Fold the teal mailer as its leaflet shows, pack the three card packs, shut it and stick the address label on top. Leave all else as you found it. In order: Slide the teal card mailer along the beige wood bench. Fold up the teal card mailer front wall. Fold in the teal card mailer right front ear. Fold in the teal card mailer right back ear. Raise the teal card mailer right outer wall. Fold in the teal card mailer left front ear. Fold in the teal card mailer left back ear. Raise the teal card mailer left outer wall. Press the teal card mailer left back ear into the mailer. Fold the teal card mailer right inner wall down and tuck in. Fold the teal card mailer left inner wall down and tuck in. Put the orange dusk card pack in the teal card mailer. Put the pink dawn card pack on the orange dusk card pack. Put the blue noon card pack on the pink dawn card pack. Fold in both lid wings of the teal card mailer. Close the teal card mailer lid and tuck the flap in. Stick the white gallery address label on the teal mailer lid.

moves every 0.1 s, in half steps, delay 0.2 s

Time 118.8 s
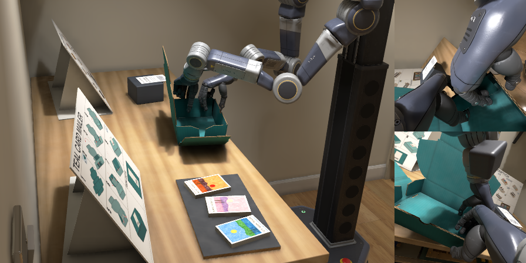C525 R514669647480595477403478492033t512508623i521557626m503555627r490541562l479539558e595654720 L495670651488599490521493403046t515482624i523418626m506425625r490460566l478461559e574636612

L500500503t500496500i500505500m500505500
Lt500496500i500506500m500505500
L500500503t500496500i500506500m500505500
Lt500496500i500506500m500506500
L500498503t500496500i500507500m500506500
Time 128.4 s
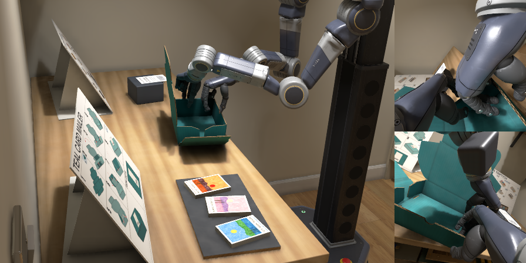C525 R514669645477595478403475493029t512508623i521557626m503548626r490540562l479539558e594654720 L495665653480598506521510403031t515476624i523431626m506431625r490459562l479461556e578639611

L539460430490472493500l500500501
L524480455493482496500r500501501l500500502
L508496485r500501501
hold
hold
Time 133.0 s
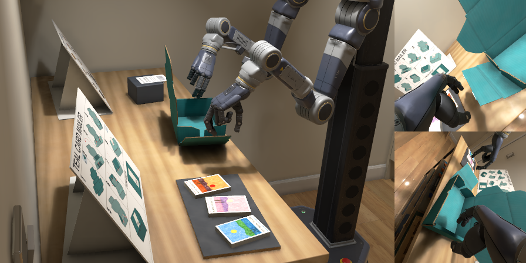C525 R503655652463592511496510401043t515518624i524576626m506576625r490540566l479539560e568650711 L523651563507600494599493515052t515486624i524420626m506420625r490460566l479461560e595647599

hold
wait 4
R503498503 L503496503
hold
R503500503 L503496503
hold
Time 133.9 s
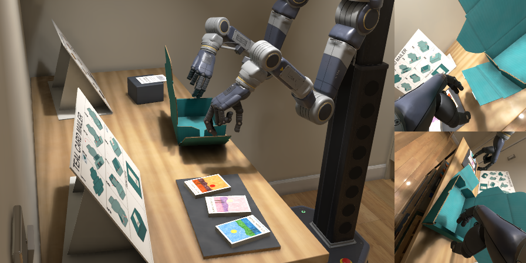C525 R503655652462592510497510401043t515518624i524576626m506576625r490540566l479539560e568649711 L523651563507600494599493515052t515486624i524420626m506420625r490460566l479461560e595647599

hold
R496516502502490504500t500504500i500496500m500496500 L501508501
R490536505502478507500t500505500i500494500m500495500 L503516500503500500500
R490548505502478507500t500505500i500494500m500495500 L503520500
R493554502500486506500t500504500i500494500m500495500 L501518501504498501500
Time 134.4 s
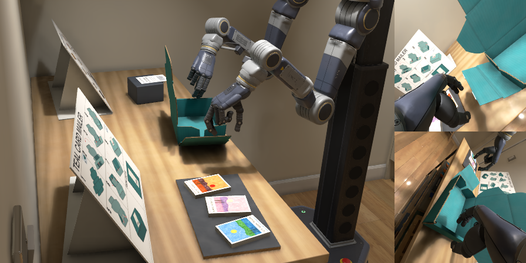C525 R503657652461592510500510401041t515518624i524575626m506575625r490540566l479539560e568650711 L523651563507600494599494515052t515486624i524420626m506420625r490460566l479461560e595647599

R499554501500492503500t500504500i500494500m500495500 L503518503
R500548503t500504500i500494500m500495500 L503518503504500501500
R501528501t500505500i500493500m500495500 L503520500
R501510501t500505500i500493500m500495500 L503518500503500500500
Rt500505500i500493500m500495500 L501518501504498501500
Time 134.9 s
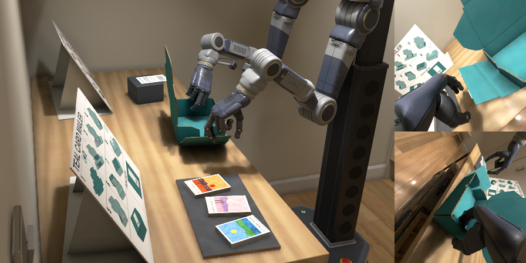C525 R500671653457590505512512401025t515525625i524565626m506566625r490540566l479539560e574651714 L523657564507600498599493515052t515486624i524420626m506420625r490460566l479461560e598648600

Rt500505500i500493500m500495500 L502518504
Rt500505500i500493500m500495500 L501508514
Rt500505500i500498499m500495500 L497494527500502500500
Rt499500500m500494500 L494474537500508500500
Rm500494500 L494458543500516500500
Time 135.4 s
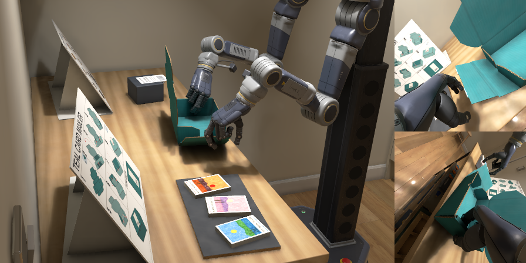C525 R500672652457590505512511401011t515532625i524557627m506559626r490540565l479539560e575652714 L524662564507600501599493516052t515486624i524420626m506420625r490460566l479461560e600649602

Rt500504499i500497499m500499499 L492456551501520499500
R501500501t502516495i499492498m500496497r500500499l500500499 L490460556500522497500
Rt503526491i497488496m499492495r500500497l500500497 L489468557498524496500
Rt504531486i496486494m499489493 L489476560500528494500
Rt503527489i497488495m499490495r500500497l501500497 L489484557500532494500
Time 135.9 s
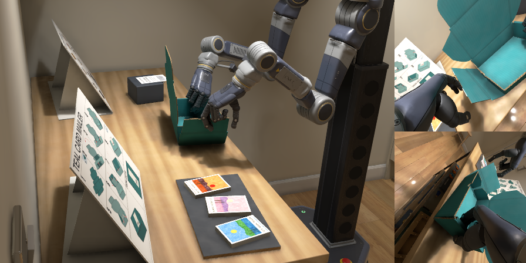C525 R500672653457590505512512401006t515533625i524554625m506554625r490540565l479539560e575652714 L521652577508600500600492501052t515486624i524420626m506420625r490460566l479461560e596647601

Rt503521492i498490496m499493496r500500497 L487494553500534494500
Rl501501498 L487502547500536494500
Rr500500497l500501498 L488510543500536497500
Rl500500498 L491514537496534499500
Rr500501497l500500498 L493518532492532500500
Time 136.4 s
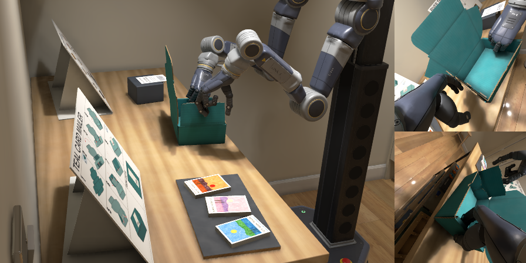C525 R501672653457590505512511401004t515534624i524554626m506554625r490540561l479540555e575652714 L517649592512599496595487471052t515486624i524420626m506420625r490460566l479461560e589645600

Rt503523491i498489495m500492496l500501498 L493522526487532502500
Rt503526490i497488495m500491496l500501498 L494524522486532504500
Rt503524491m500492496r500501499 L495526517486532504500i501498500
Rt503521492i497490496m500493497r500501499l500501499 L498524511488532505500i501497500
Rt503524491i498488495m499492496r500501499 L497524506488532508500
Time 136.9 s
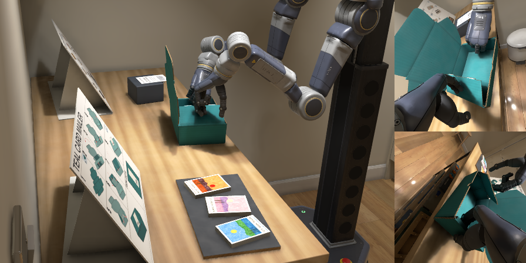C525 R500672653457590505512511401004t515534624i524554625m506554625r490541557l478541552e575652714 L514654599508598483581484444051t515486624i523422625m506420625r490460566l479461560e589645601

Rt504527489i498487494m499490495r500501499 L497524503488532508500i501496500
Rt504529487i497485493m499489494r499501499 L497524503486532509500
Rt503522492i498489496m499492496r499501499 L497524500486532509500i501496500
Ri498490496m499493497 L500522497486530509500
L500520494488528511500
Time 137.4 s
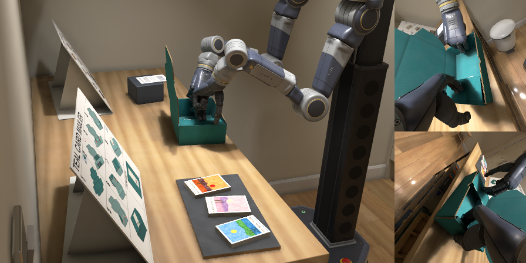C525 R500672653457590505512511401004t515535624i523553625m507554625r490542556l478542551e575652714 L512660601494595471562481424052t515487624i524420625m506420625r490460566l479461560e592646601

Rt503521492 L501514496493518507500
Li500499501
hold
Li500501500
Li500501500
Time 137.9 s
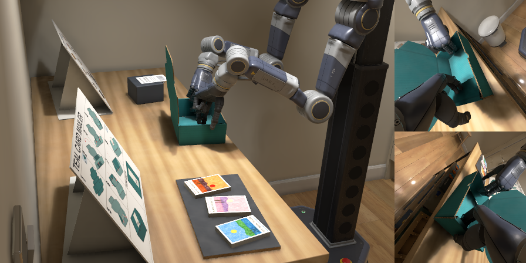C525 R501672653457590505512511401004t515534624i524554626m506554625r489543556l478542551e575652714 L511664600481592466546478414053t515487624i524417625m506420625r490460566l479461560e595647601

L501504496t500496500i500503500m500504500
L501508496496506502500t500495500i500505500m500505500
L500510494493512502500t500495500i500505500
L501512493492514503500t500496500i500505500m500505500
L501514493492518503500t500496500i500505500m500505500
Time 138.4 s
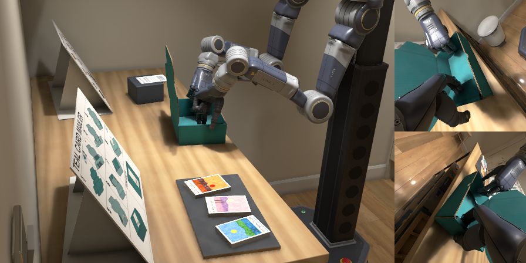C525 R501672653457590505512511401004t515535624i524554626m506554625r489543556l478542551e575652714 L511664600479592466544478413048t515484624i524420626m506422625r490460566l479461560e595647601

L500520494492524503500t500496500i499500500m500499500
L498524496490528505500t500496500
L499524499490526505500t500496500i500498500
L499522501492520503500t500496500
L499518501493510502500t500496500
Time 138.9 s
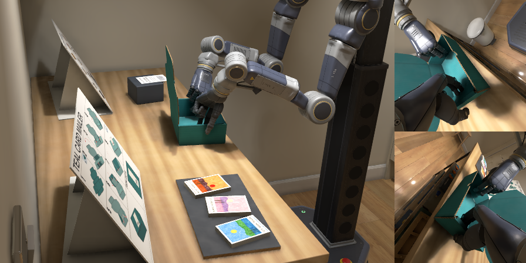C525 R501672653457590505512511401004t515535624i524554626m506554625r489543556l478542551e575652714 L510669600468588465526472408040t515478624i523423626m506425625r490460566l479461560e597648601

L500512503494502500500t500496500
Ri497488495 L501508501496500499500t500496500
L504506498496500499500t499499500
L504504498t501490497i500506499m500505499r500500499l500500499
L503502497t502479493i499513498m500511497r500500497l501500497
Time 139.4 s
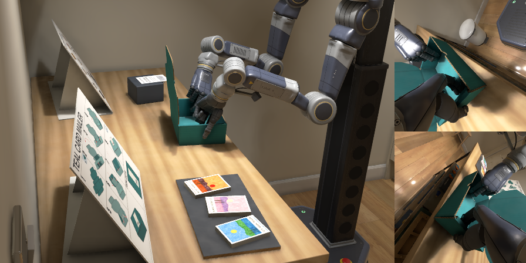C525 R501672653457590505512511401004t515535624i524554626m506554625r489543556l478542551e575652714 L509673600464585463518467407035t515473625i524422626m506424625r490460566l479461560e598648601

Lt503471488i499517497m500515496
Lr500500497l501499497
L503500500t503473489i499516496m500513496r500500497l501499497
Rt504523492 L503498500i498515496
Rt504526490i497487495m499492496 Lt503476490m499510497r500500497l500500498
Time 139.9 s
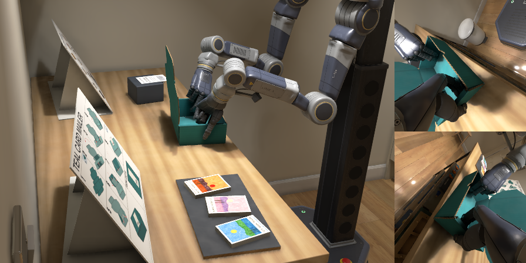C525 R500672653457590505512511401004t515534624i523553625m506554625r489543556l478542551e575652714 L509673599464585462518466408022t516466623i524428625m506431624r490460563l479461557e598648601

Rt504529488i497486494m499491495 L502498504i499511498l500500498
Rt505530487i497486493 L502498504t503478491m500508498r500499497l500500498
Lt503478491i499509498m500507498l500499498
L500498503t503478490i499510497m500508497
Lt502477490i499511497m500509497r499499499l500499499
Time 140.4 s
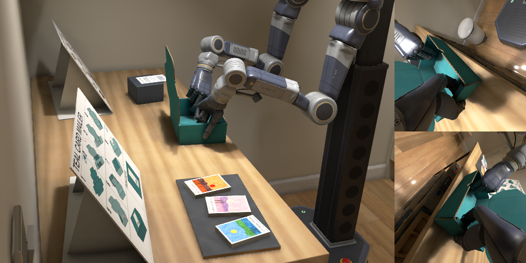C525 R500672653457590506512512401004t514534625i523552625m506553625r489543556l478542551e575652714 L510673598464585462518466408007t516459621i523436624m506438622r490459558l479460553e598648601

L501500501m500510496r499499499l500499499
Lt502477489
L501500501t502476488i499512496m499511495r500499499l500499499
hold
L503500500
L503498500
hold
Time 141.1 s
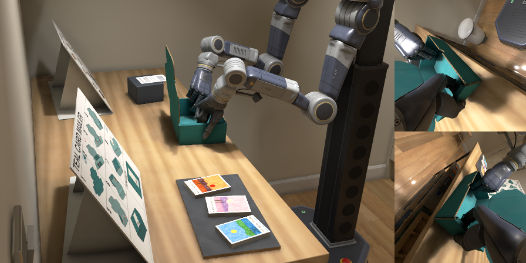C525 R500673653457590505512512401004t514534624i522553625m506553625r489543556l478542551e575652714 L510673598464585462518466408006t516458622i524437624m506438623r490457556l478458551e598648601

Rt504527489i498487494m500492496 L500498500
Rt505529487i498485493m499490495
Rt504526490i498487495m499492496
Rt503521492i497490496m499494497
Rt503524491i496489495
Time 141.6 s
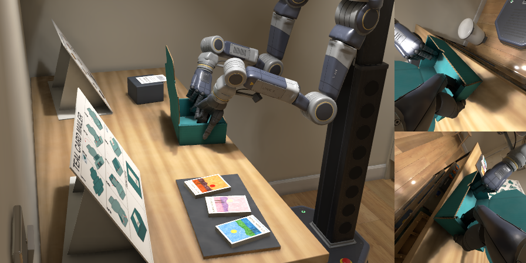C525 R500672653457590505512511401004t515534624i524553625m506553625r489543556l478542551e575652714 L510673597464585462518466408006t516458622i524437624m506438623r490457556l478458551e598648600

Rt504528489i496486494m500491496 L503498503501500501500
Rt504526489i497487494m500492496 L504496504511498502500
Rt504528488i496486494m500491496 L506496508523496504500
Rt504530487m500491495 L506496505529496507500
L503496503529498507500
L501502501519500503500
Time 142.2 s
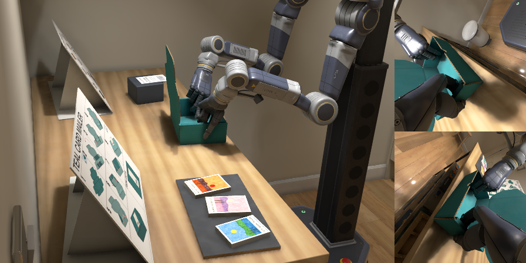C525 R500672653457590505512512401004t515534625i524552625m506553625r489543556l478542551e575652714 L510673598463588469520475405005t516458622i524437624m506439623r490457556l478458551e599649601

L502510504
L502512504503502500500
L502518504
L502522504
L502526504501500499500t504474487i498509497m500509496
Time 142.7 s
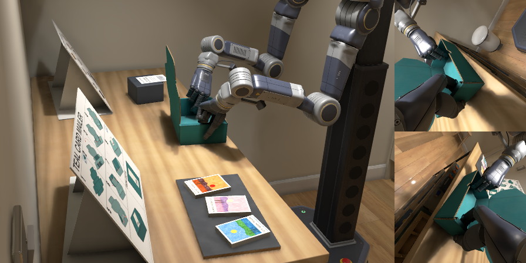C525 R500672653457590505512511401004t515534625i524552625m507553625r489543556l478542551e575652714 L510673598460590481521489403004t515458622i524439624m506440623r490457555l478458551e601649601

L502528504
L502530504
hold
hold
hold
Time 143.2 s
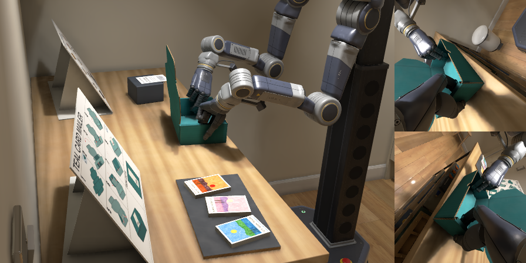C525 R500672653456590505512511401004t515534625i524552625m507553625r489543556l478542551e575651714 L510673598459589481521489403004t515459622i523440624m506440623r490457555l478458550e601649601

hold
L503532505497500495500t503477490i499507498m499506498r500500501
L503534505491500495500t503480491i499505498m500505498
Lt503481492
Lt503482493i499504499m500504499
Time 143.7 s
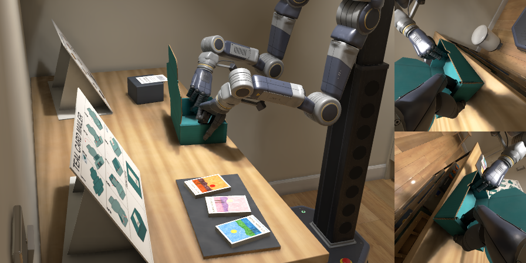C525 R500672653456590505512511401004t515534625i524552625m507553625r489543556l478542551e575652714 L510673598460589479521487403004t515459623i523440624m506440623r490457554l478458550e601649601

Lt503483493i499503499m500503499
Lt502483494
Lt502484494
L503528503i500502500m500502500
Rt506530487i496486493m499492496
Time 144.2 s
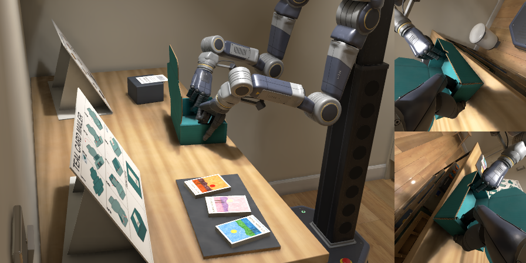C525 R500672653457590505512511401004t515534625i524552625m507553625r489543556l478542551e575652714 L510674599460589477521484403005t515460623i523440623m506441622r490457554l478458550e601649601

hold
L503526503t502484494
R500500503500498500500 L504514504
R497500506500494500500 L507502504504498496500
R485498492500490500500t505527490m498493497 L504498493504494498500t503485494
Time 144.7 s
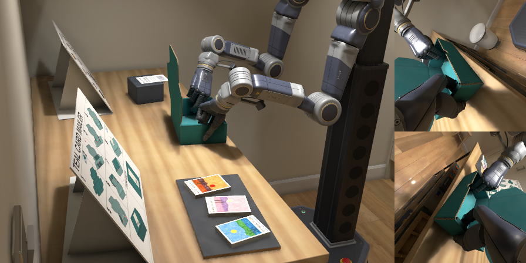C525 R501672653457590505512511401004t515534625i520552625m507553625r489543556l478542551e575652714 L510674599460588477521484403006t514461623i523440624m506441623r490457554l478458550e601649601

R477496477501488501500t504522492i501488495m499495498 L500498482503490500500
R476498467500488500500t505524490i500487494m499494497 L498500472501488499500t502485494i499505498m499505498
R475498465500490500500t505527489i499486494m500493497 L495500469500488500500
R475500465500490500500t503522492i498490496m499495498 L494500471500488500500
R477500469500490500500 L496502475500488500500
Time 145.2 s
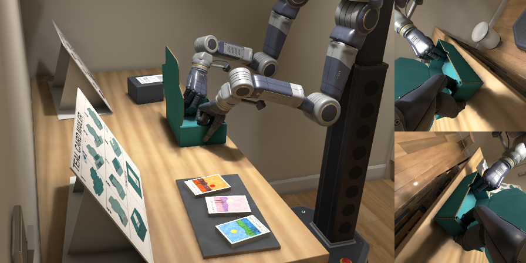C525 R496672649456590502521512403004t516534625i523553625m506554625r489543556l478542551e568650712 L510674595463590476527486405006t515460623i523439624m506440623r490456555l478458551e601649601

R488500481500492500500 L498502485i500505499
R497500495
hold
hold
Rt501511497i499495498m500498499 Lt501492497i500502499m500502499
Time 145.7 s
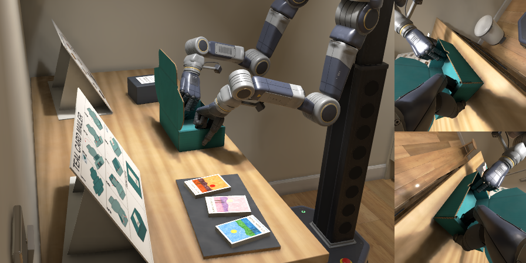C525 R491672642457590499528512405004t516534625i524553625m505554625r489543556l478542551e561646709 L509674589464589473534486407005t515460623i523439624m506440623r490456555l478458551e600649600

Rt500499500i500499500m500499500 Lt500501500i499500500m500501500
Rt500499500i500502500m500502500 Lt500502500i500498500m500499500
Rt500498500i500503500m500503500 Lt500502500i500497500m500497500
Rt500497500i500504500m500504500 Lt500503500i500496500m500496500
Rt500494499i501510500m500509500r500499502l500499501 Lt500512501i500492501m500491501r500501502l500501501
Rt500487499i500517500m500516500r500498506l501498505 Lt500520501i500485501m500484501r500502507l501503503
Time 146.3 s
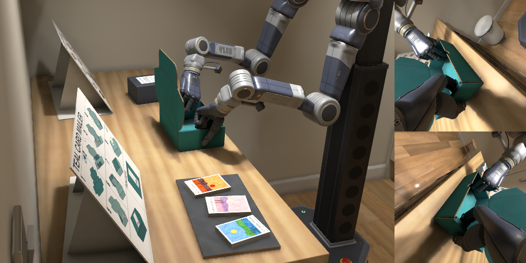C525 R491672642457590498528512405009t516531625i524555625m505556625r489543556l478542551e561646709 L509674590464589473534486407010t515462623i523437624m506438624r490456555l478458551e600649600

Rt500486500i499519500m500518500r500499504l500499503 Li501488501m500488501r500502506l500501504
Rt499490500m501513500l501499505 Lt500511500i501494500r500502510l501501503
Rr500499505l501499504 Ll501501506
Rt500499500i500501500l501499503 Lr500500509
Rr500500504l500499502 L501508499r500500509
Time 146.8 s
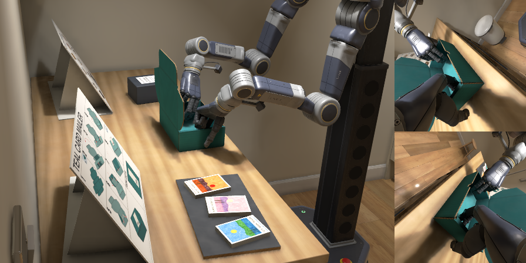C525 R491672642457590499528512405044t515517625i524576626m506576626r490541560l478540555e561646709 L509673590464589473534486407045t515482624i524422625m506423625r490459560l478460554e600649600

Rr500500502 Lr500500509
Lr500499509
Rl501500501
hold
R506480503501502499500 L506494503500496494500
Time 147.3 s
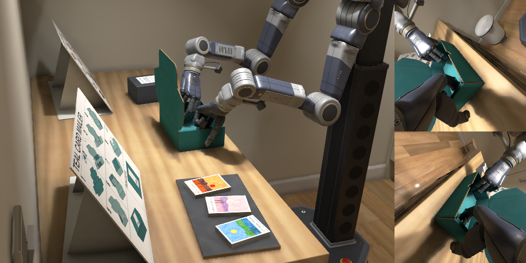C525 R491672643456590499528512405047t515516625i524577626m506578625r490540566l478539559e561646709 L509672589463589473534486407046t515484624i524423625m506423625r490461567l479461559e600649600

R517442508503506497500 L516460509502492491500r499498506
R522412514501508496500 L524428516502490491500r499498502
R518402522501510496500 L529414518503488494500r500499497
R509402529497508500500 L524432516501490496500r500500496
R498404536492506503500 L510468507
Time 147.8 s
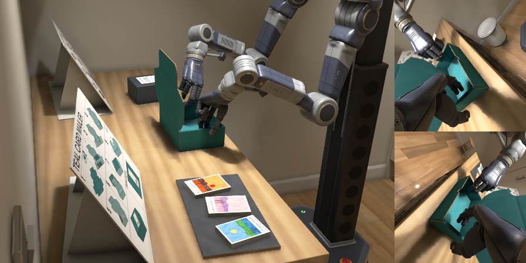C525 R494659645459591501524512404047t515516625i524577626m506578625r490540566l479539560e559646709 L512662591469591473539486409046t515484624i524423625m506423625r489459572l479461559e599648599

R489406539490506505500 Lr500500498
R487406539489506506500 Lr500500498
R487406539489506506500 L501500501
R487404539489506506500
R492426530492506506500 Lr500501499
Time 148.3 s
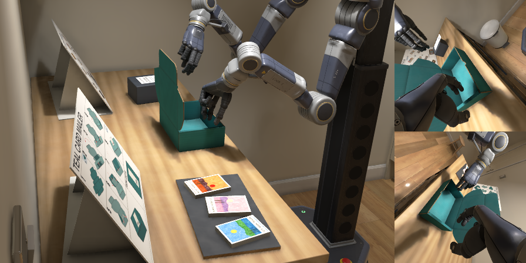C525 R492632654455589496517505402047t515516625i524577626m506578625r490540566l479539560e550641709 L514656593471592472542486410046t515484624i524423625m506423625r490459568l479461559e597647598

R498466514 Lr500501499
Lr500501499
Lr500500499
hold
hold
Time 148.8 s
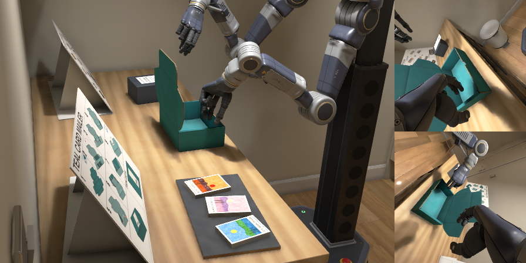C525 R490619659452587494514501401047t515516625i524577626m506578625r490540566l479539560e544635709 L515656593471592472542486410046t515484624i524423625m506423625r490460567l479461559e597647598

B500501500
B502508500
B505521500
B507536500
B509547500
B511552500
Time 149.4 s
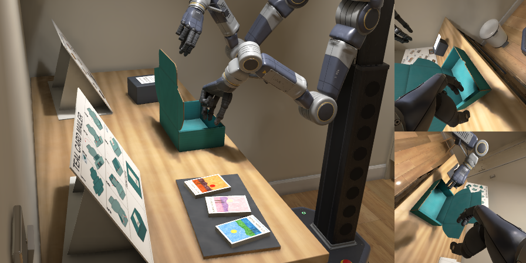C525 R490619657452587493514500401047t515516625i524577626m506578625r490540566l479539560e544636705 L515655590471591471542485410046t515484624i524423625m506423625r490460566l479461559e597647594

B511553500
L500498506500500500500 B510549500
B508540500
B506527500
B503513500
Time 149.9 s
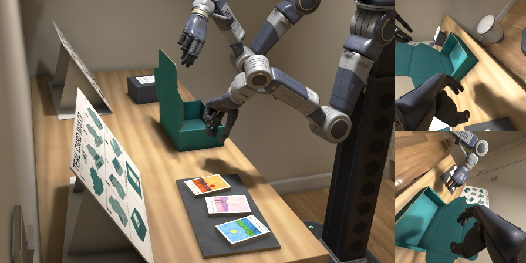C525 R493619626452587494514501401047t515516625i524577626m506578625r490540566l479539560e547636677 L517656559471592472542486410046t515484624i524423625m506423625r490460566l479461559e599647566

hold
hold
hold
hold
hold
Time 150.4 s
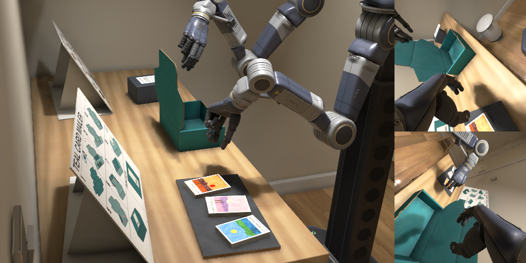C525 R493619620452587494514501401047t515516625i524577626m506578625r490540566l479539560e547636669 L518655553471592472542486410046t515484624i524423625m506423625r490460566l479461559e600647559

hold
hold
hold
hold
Lt500502501i499497501m500502500
